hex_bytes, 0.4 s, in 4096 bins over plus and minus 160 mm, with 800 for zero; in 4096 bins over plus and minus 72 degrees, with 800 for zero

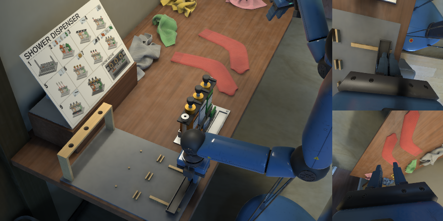R 425 789 1313, -17 90 39, -92 0 -40, 32. L 103 1074 756, 7 99 14, 89 0 -45, 8. Base. Camera 1910, 1 71 71, 100 -1 0

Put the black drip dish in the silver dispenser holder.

800800800800800800A9F80E7FF7A9800800800FFF800800800
